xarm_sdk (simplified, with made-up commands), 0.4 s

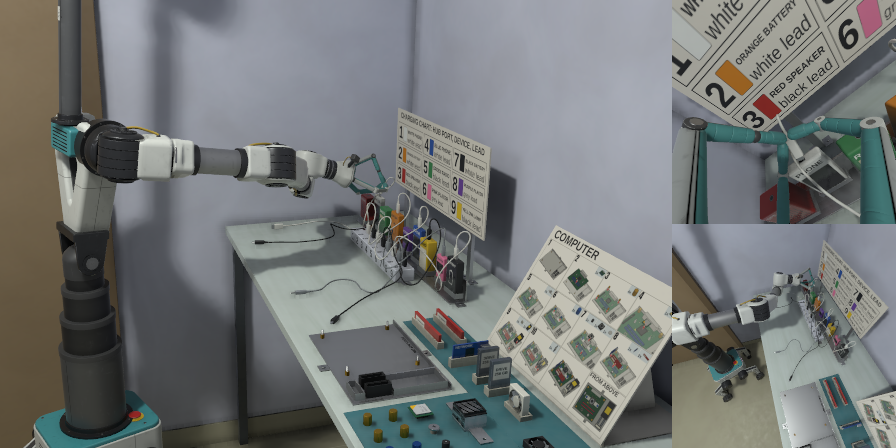R 951 -119 149, 91 -29 -31, -37 -21 -91, 3, tips 0 -3 166, 11 5 167, -8 3 167. Base. Camera -624 -1906 796, 58 76 -31, 80 -60 1
arm.set_servo_cartesian([950.8, -119.0, 149.0, -108.6, -17.1, -102.2])
arm.set_gripper_position(16)
arm.move_thumb(0.0, -2.8, 165.9)
arm.move_index(11.1, 5.4, 167.0)
arm.move_middle(-8.4, 3.2, 167.2)
base.move(0.0, 0.0, 0.0)

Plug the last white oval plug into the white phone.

arm.set_servo_cartesian([954.2, -117.7, 142.7, -108.6, -17.1, -102.2])
arm.set_gripper_position(0)
arm.move_thumb(0.0, -1.2, 165.0)
arm.move_index(5.7, 3.3, 164.6)
arm.move_middle(-2.7, 1.5, 164.4)
base.move(0.1, 0.1, 0.0)
